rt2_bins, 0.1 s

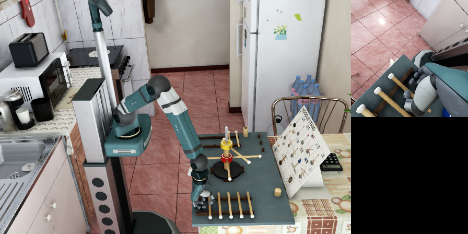R 466 -290 47, 60 3 -80, -80 -5 -60, 8, tips 18 30 106, 18 64 108, 6 43 74. Base. Camera 531 -1474 1192, -13 86 -50, 99 11 -8

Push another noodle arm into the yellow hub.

0 130 128 124 128 128 128 233 128 128 128 128 128 128 128 128 128 128 128 128
